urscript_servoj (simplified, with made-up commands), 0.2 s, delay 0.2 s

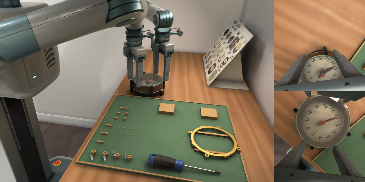R joints 110 -14 -106 94 -71 70 -116, 423 212 72, -1 -1 -100, 62 -79 0, 81. L joints 98 56 -98 117 -87 87 99, 534 299 72, 1 0 -100, 62 -79 0, 81. Torso joints 618. Base. Camera 626 -665 508, -19 86 -48, 98 21 0
right: servoj([1.9116, -0.2414, -1.8429, 1.6434, -1.2393, 1.2131, -2.0308])
right: rq_move(94)
left: servoj([1.7123, 0.9694, -1.7020, 2.0392, -1.5166, 1.5202, 1.7262])
left: rq_move(94)
set_torso([0.618])
set_base([0.000, 0.000, 0.0000])

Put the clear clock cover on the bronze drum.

right: servoj([1.9066, -0.2369, -1.8524, 1.6505, -1.2520, 1.2035, -2.0267])
right: rq_move(95)
left: servoj([1.7075, 0.9605, -1.7020, 2.0384, -1.5051, 1.5178, 1.7356])
left: rq_move(95)
set_torso([0.617])
set_base([0.000, 0.000, -0.0003])
